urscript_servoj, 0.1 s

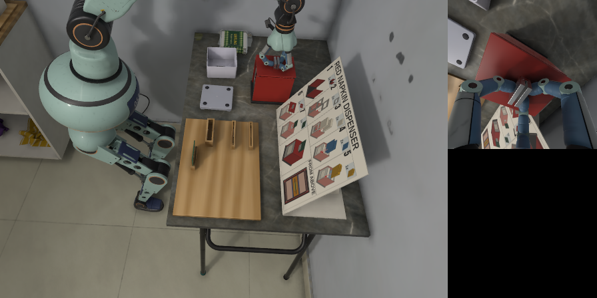R joints -7 32 83 -2 53 7, 552 67 141, 3 0 -100, 100 1 3, 18, tips 0 -20 132, 12 10 131, -12 10 131. Torso joints 207. Base. Camera 373 -838 901, 1 57 -82, 100 5 4
servoj([-0.1193, 0.5607, 1.4512, -0.0323, 0.9182, 0.1262])
rq_move(223)
set_thumb([0.000, -0.020, 0.132])
set_index([0.012, 0.010, 0.131])
set_middle([-0.012, 0.010, 0.131])
set_torso([0.207])
set_base([0.000, 0.000, 0.0000])

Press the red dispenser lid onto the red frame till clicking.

servoj([-0.1147, 0.5621, 1.4452, -0.0198, 0.9254, 0.1145])
rq_move(250)
set_thumb([0.000, -0.013, 0.128])
set_index([0.008, 0.004, 0.127])
set_middle([-0.009, 0.004, 0.127])
set_base([0.000, 0.000, 0.0002])
